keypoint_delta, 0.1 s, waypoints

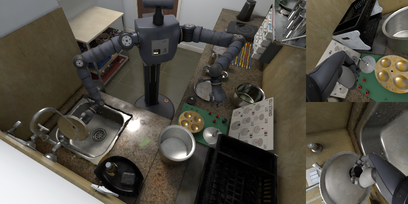R -504 919 474, -16 -40 -90, -68 71 -19, 30, tips 14 27 124, 24 70 125, 6 74 125, -10 43 56, -22 42 51. L 382 784 546, 0 100 -1, -34 0 94, 0, tips 21 -44 80, 17 -47 124, 6 -44 75, -10 -40 66, -22 -39 60. Base. Camera 1028, 1 81 59, 100 -1 0

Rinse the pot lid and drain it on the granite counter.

R499500501494510497508485505t503528490i498484496m500486496r500500500l501499501 L501501500t500500500i500499501m500500499r500500500l500500500 B500500500
